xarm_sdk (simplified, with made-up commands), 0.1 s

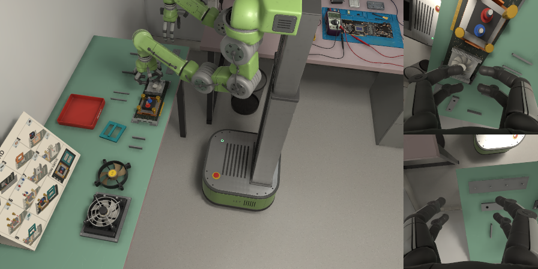R 459 -299 115, 0 1 -100, 6 100 1, 92, tips 19 -54 147, 18 54 147, -18 54 147, -18 -54 146. L 497 31 94, 4 -7 -100, 91 41 1, 25, tips 18 20 131, 18 -20 131, -18 -21 131, -18 20 131. Base. Camera 50 1133 1295, 10 -57 -82, -98 -17 0
right.set_servo_cartesian([458.5, -298.7, 115.5, 179.6, 0.2, 176.3])
right.set_gripper_position(623)
right.move_thumb(19.0, -54.4, 146.7)
right.move_index(18.4, 53.9, 146.6)
right.move_middle(-18.4, 53.9, 146.6)
right.move_ring(-18.4, -54.1, 146.3)
left.set_servo_cartesian([497.0, 31.2, 93.6, 179.6, 4.4, 114.0])
left.set_gripper_position(166)
left.move_thumb(18.4, 20.4, 130.9)
left.move_index(18.4, -20.2, 130.7)
left.move_middle(-18.4, -20.8, 130.9)
left.move_ring(-18.4, 20.3, 130.8)
base.move(0.0, 0.0, 0.0)

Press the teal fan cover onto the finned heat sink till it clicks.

right.set_servo_cartesian([458.2, -299.4, 115.4, 180.0, 0.2, 176.0])
right.set_gripper_position(622)
right.move_index(18.4, 54.7, 146.4)
right.move_middle(-18.4, 54.9, 146.4)
right.move_ring(-18.4, -53.8, 146.3)
left.set_servo_cartesian([512.1, 64.9, 92.5, 180.0, 3.7, 133.0])
left.move_thumb(18.4, 20.9, 130.4)
left.move_index(18.4, -20.0, 130.3)
left.move_middle(-18.4, -19.9, 130.9)
left.move_ring(-18.4, 20.7, 130.7)
